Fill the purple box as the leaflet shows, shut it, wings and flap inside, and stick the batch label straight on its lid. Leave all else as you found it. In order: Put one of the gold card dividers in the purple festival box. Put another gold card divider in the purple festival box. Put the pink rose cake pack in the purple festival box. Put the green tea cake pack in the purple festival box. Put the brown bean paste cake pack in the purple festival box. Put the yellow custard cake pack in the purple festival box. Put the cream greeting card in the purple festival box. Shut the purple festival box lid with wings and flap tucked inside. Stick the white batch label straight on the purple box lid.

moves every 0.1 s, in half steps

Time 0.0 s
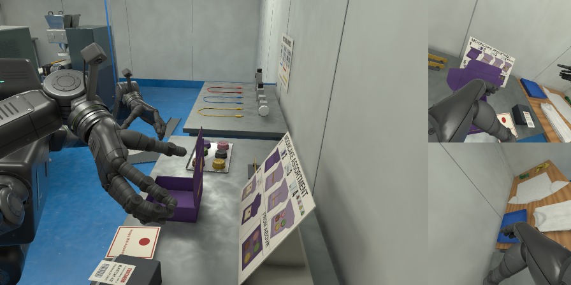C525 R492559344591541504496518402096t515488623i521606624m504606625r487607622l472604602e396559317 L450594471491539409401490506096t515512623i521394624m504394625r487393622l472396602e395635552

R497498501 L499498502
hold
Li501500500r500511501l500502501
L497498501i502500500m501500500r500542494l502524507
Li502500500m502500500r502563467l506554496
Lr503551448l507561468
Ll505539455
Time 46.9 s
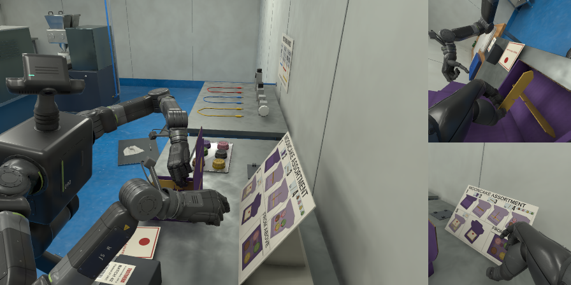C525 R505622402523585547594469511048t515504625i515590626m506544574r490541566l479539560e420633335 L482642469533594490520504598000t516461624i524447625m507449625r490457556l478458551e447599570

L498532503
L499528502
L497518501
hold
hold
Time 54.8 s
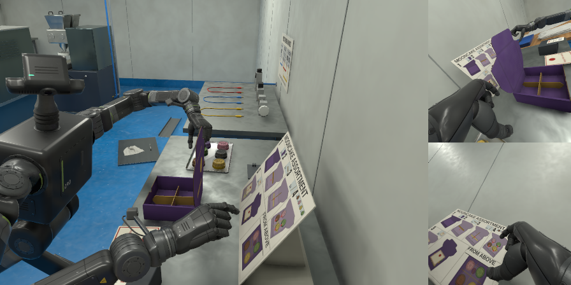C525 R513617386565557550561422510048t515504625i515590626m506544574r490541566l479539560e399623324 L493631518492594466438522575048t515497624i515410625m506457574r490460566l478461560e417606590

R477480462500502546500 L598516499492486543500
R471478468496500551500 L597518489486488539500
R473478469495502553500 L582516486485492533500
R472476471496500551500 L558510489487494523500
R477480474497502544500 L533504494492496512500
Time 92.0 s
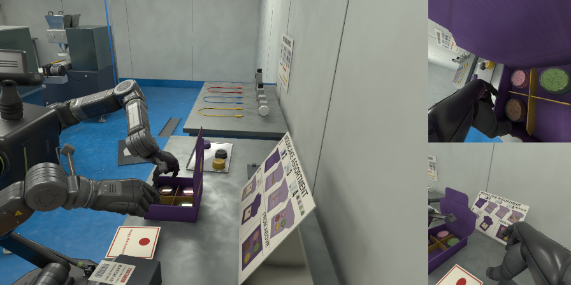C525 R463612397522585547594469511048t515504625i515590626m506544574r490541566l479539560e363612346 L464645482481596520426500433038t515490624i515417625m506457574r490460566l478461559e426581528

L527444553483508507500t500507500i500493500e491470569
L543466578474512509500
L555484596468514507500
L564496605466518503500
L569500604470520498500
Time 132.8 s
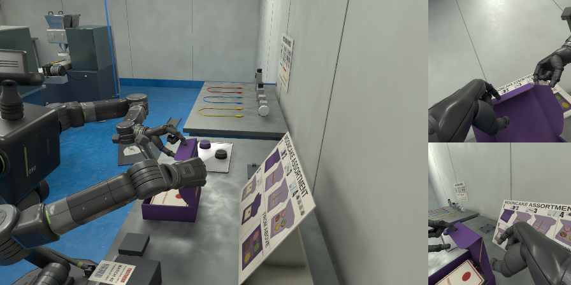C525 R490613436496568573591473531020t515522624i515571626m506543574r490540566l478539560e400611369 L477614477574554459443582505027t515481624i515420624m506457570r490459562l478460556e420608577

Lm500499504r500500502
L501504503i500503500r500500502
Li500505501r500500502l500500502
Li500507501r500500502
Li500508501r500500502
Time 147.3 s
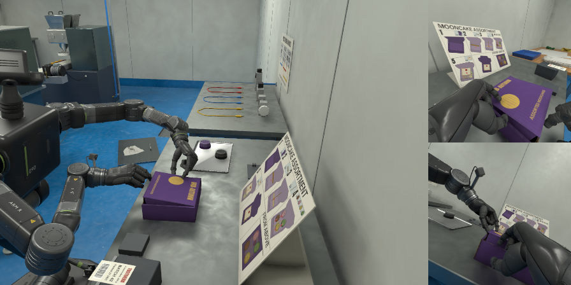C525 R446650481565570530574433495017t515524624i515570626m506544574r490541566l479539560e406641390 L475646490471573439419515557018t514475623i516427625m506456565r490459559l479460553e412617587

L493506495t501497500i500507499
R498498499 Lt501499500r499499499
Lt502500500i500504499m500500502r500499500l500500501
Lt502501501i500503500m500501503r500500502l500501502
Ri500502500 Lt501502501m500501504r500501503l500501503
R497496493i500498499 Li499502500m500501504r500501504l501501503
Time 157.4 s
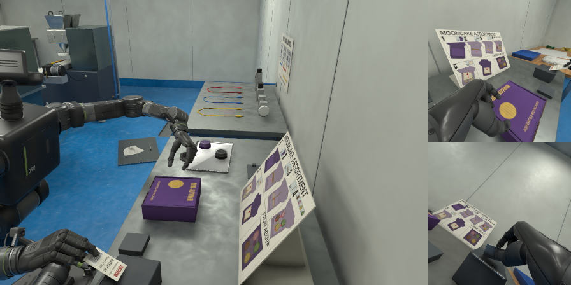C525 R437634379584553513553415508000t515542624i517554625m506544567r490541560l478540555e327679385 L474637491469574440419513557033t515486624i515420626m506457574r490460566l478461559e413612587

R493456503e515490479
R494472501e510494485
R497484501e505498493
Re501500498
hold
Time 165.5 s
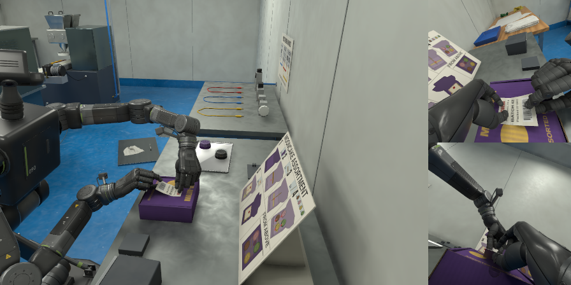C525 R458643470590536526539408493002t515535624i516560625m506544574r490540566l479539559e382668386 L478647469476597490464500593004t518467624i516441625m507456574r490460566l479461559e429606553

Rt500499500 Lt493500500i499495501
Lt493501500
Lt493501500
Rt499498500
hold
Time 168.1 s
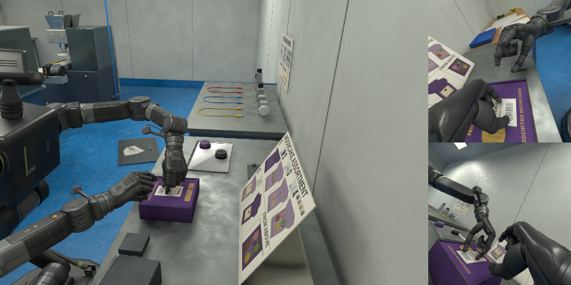C525 R458634446556557560551419530032t515514624i515579625m506544574r490540566l479539559e369629351 L465647470476597491466500594019t516478625i514432625m506456574r490460566l479461559e427606561

R529496447500516532500 L478508504t500487498i501509498m500500497r500499498l500500498
R526498448501530527500 L486510503t500486498i502510498r500500497
R521500452501544523500e503448495 Li501506499m500500497r500500497l501500497
R517502454500552517500e508464498 Lm500500497r500500497
R511502459500556510500 L497508501t499504501i499494502m500500502r500500502l500500502
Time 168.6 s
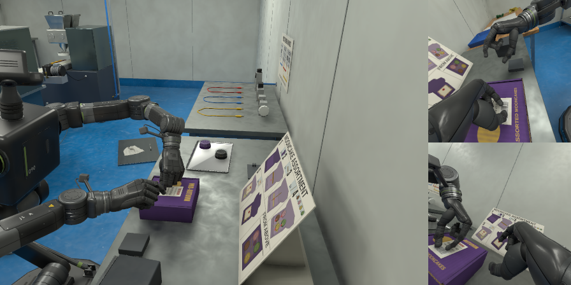C525 R464634433560568543572431508032t515514624i515579625m506544574r490540566l479539559e370613348 L463647470476597491466500594004t516467623i516441624m506456570r490460562l479461556e426606562

R508502464499556504500 Lt499506502m500500502r500500502l500501502
R504502469499554502500 Lr500499503l500500502
R503502471498550499500 Lt498507501i498495501m500500502r500500502l500500502
R502500480498538499500 Lt498507501i498495501
R501500488498526499500e529502515 Lt498507501
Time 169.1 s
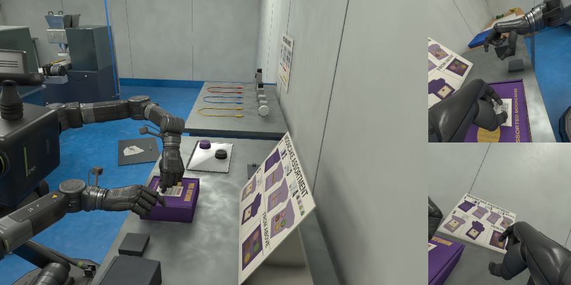C525 R466635424571568515570432478032t515514624i515579625m506544574r490540566l479539559e377615351 L463647470476597491466500594007t515469624i515438625m506457574r490460566l478461560e427606562

R501498496500514500500 Lt499507501i499494501
Lt499508501
Li499493501
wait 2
Li499494501
R498498503 Lt498506501i499493501
Lt498506502
R498498503
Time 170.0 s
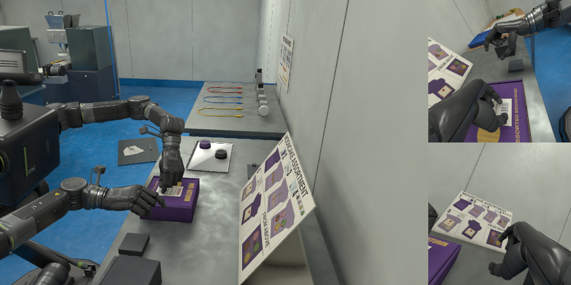C525 R466635423572568513569432476032t515514624i515579625m506544574r490540566l479539559e379615353 L463647470476597491466500594012t515472624i515434625m506456574r490460566l478461560e426606562

R498498503
hold
Li499498501
Li499499501
L498506503t498513500i499493500
L497496505t498520499i500485499
L500478507500498500500t498526498i500477499
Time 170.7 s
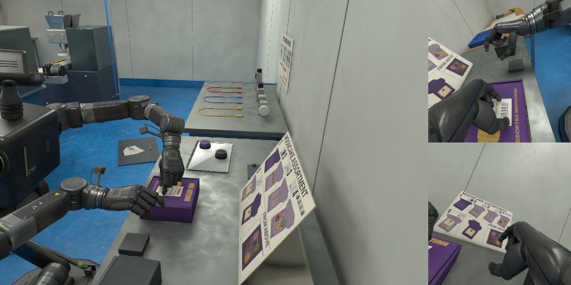C525 R466635424572568513569432476032t515514624i515579625m506544574r490540566l479539559e379615353 L463647470475596491466500594031t514486625i514422626m506456574r490460566l478461560e426605562

L500454510496496502500t500522497i501478498
L504438522488488506500t501504500i500494500
L506436541479478512500t501494501i500504501e479492548
L510438560473468518500t501491501i500508501e470498569
L509436579470464523500e459502581
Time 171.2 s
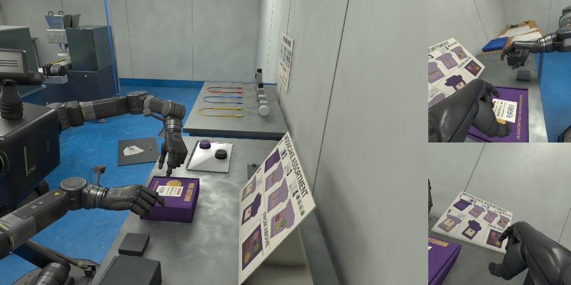C525 R466635424572568513569432476032t515514624i515579625m506544574r490540566l479539559e379615353 L465632478470591473450509586041t515492624i515415626m506456574r490460566l478461560e422603571

L508434591474462523500
L505430595482462522500
L499442582491466520500
L498456562497476515500
L498476535500486510500
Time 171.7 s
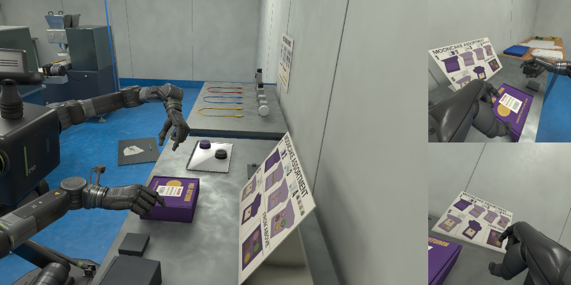C525 R466635424572568513569432476032t515514624i515579625m506544574r490540566l479539559e379615353 L466618497466582454427508568040t515491624i515416625m506456574r490460566l478461560e411601588

L500488514
hold
hold
hold
hold
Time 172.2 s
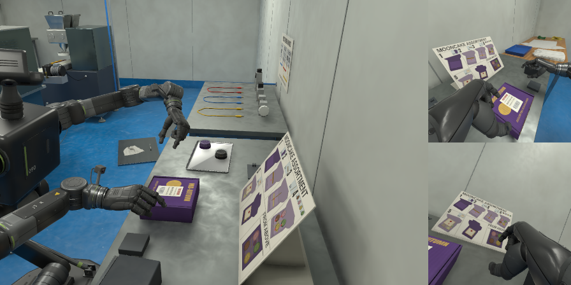C525 R466635424572568513569432476032t515514624i515579625m506544574r490540566l479539559e379615353 L466617498466582453426507567040t515491624i515416625m506456574r490460566l478461560e410601589

hold
hold
hold
hold
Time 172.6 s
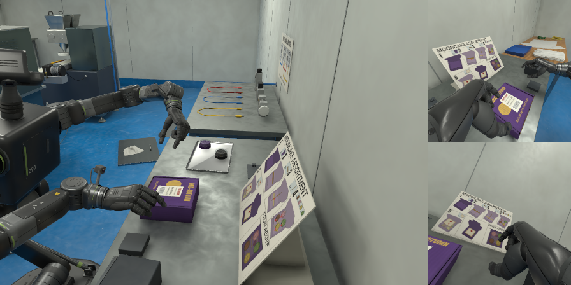C525 R466635424572568513569432476032t515514624i515579625m506544574r490540566l479539559e379615353 L466617498466582453426507567040t515491624i515416625m506456574r490460566l478461560e410601589

L497498501
done
